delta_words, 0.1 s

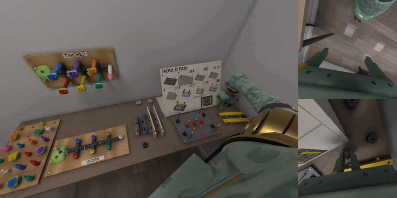R 493 559 499, 0 100 0, 100 0 1, 17. L -463 450 -186, 0 100 2, 47 2 -88, 110. Base. Head -36 44. Camera 580, 0 70 72, 100 0 0

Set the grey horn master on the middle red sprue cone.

R left 20 up 30 near 15 tipaway 0 close 6 L near 1 B500500500
